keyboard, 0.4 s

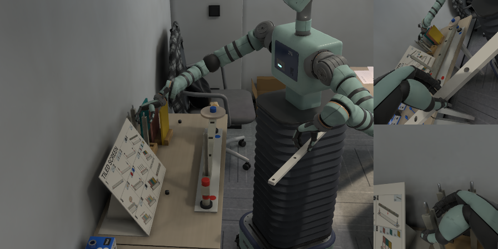R -228 942 1710, -12 53 -84, -99 0 15, 36, tips 13 15 104, 18 64 105, 4 64 105. L 365 814 1253, 0 100 0, 80 0 -60, 17, tips 12 -27 106, 18 -56 105, 4 -57 107. Base. Camera 1146, -2 49 87, 100 4 0

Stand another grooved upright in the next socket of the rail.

R> x9 thumb 0 6 1 index 2 -3 1 middle -1 -2 1 L> w1 x15
